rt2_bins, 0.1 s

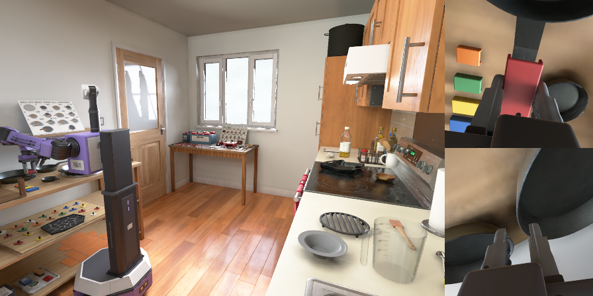R 707 -34 88, 52 16 -84, 20 93 31, 25. L 559 121 91, -1 0 -100, -10 -100 0, 35. Base. Camera -1259 1229 574, 32 -93 -19, -95 -32 0

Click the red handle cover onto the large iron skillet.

0 128 128 128 128 128 128 187 128 128 128 128 128 128 187 128 128 128
